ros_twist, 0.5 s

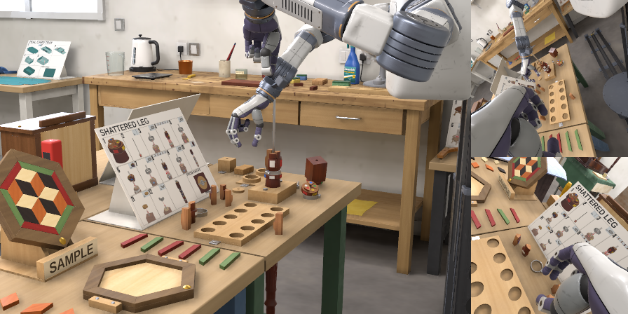R 504 -126 196, -4 12 -99, 97 25 -1, 30, tips 15 24 124, 24 69 125, 6 70 125, -10 40 66, -21 39 60. L 400 331 434, 0 0 -100, 3 100 0, 23, tips 16 -21 107, 17 -73 108, 6 -44 74, -10 -40 66, -21 -39 59. Base. Camera 280 1686 587, 14 -96 -23, -99 -14 0

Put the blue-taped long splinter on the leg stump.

right_twist: {linear: {x: 0.139, y: 0.155, z: -0.098}, angular: {x: 0.06, y: 0.02, z: -0.37}}
right_gripper: {position: 0.030}
right_thumb: {thumb_x: 0.000, thumb_y: 0.000, thumb_z: 0.000}
right_index: {index_x: 0.000, index_y: 0.000, index_z: 0.000}
right_middle: {middle_x: 0.000, middle_y: 0.000, middle_z: 0.000}
right_ring: {ring_x: 0.000, ring_y: 0.000, ring_z: 0.000}
right_little: {little_x: 0.000, little_y: 0.000, little_z: 0.000}
left_twist: {linear: {x: 0.000, y: 0.000, z: 0.000}, angular: {x: 0.00, y: 0.00, z: 0.00}}
left_gripper: {position: 0.023}
left_thumb: {thumb_x: 0.000, thumb_y: 0.000, thumb_z: 0.000}
left_index: {index_x: 0.000, index_y: 0.000, index_z: 0.000}
left_middle: {middle_x: 0.000, middle_y: 0.000, middle_z: 0.000}
left_ring: {ring_x: 0.000, ring_y: 0.000, ring_z: 0.000}
left_little: {little_x: 0.000, little_y: 0.000, little_z: 0.000}
cmd_vel: {linear: {x: 0.000, y: 0.000}, angular: {z: 0.000}}
